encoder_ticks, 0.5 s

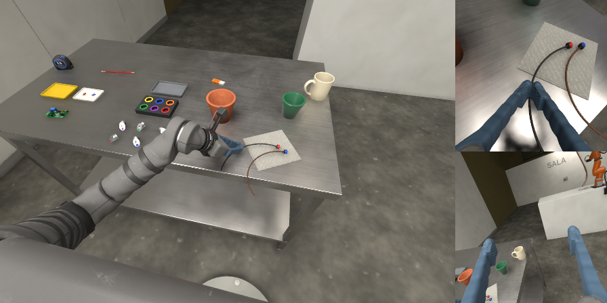R joints 8 56 66 126 -124 99 -21, 395 -524 498, 98 17 -7, 16 -98 -12, 124. L joints 22 31 -34 118 -164 80 -19, 547 81 17, 53 -49 -69, -68 -73 0, 0. Camera 94 16 570, 61 13 -78, 22 -98 0
2138,2688,2799,3484,634,3169,1815,124,2299,2406,1660,3386,185,2955,1832,0

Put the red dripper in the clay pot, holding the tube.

2138,2688,2799,3484,634,3169,1815,124,2382,2430,1620,3430,184,3025,1885,0
